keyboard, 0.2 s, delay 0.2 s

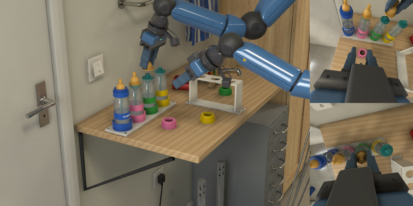R -40 540 1735, -28 94 19, 54 -1 84, 29. L 68 552 1563, -65 64 41, 53 0 85, 29. Base. Camera 731, -1 37 93, 100 2 0

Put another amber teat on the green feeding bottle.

R> x1
